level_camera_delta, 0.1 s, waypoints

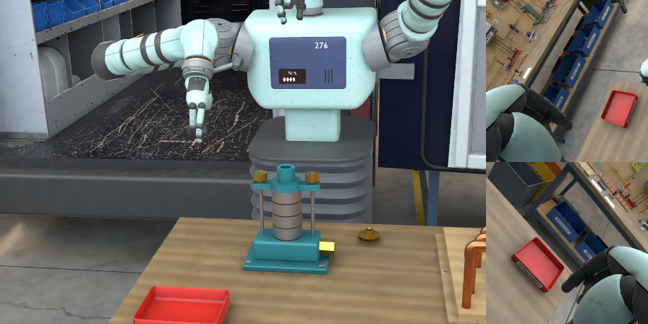R -99 404 1369, 0 100 0, -15 0 -99, 27, tips 13 12 105, 13 66 105, 5 37 62. L 84 178 1366, 0 100 0, 59 0 80, 27, tips 13 -12 105, 13 -66 105, 5 -36 63. Base. Camera 673, -1 32 95, 100 4 0

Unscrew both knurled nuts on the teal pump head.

R510505500500506500496t500501500i500497500m500500500 L500530500500518500496t500499500i500504500m500499500 B500500500
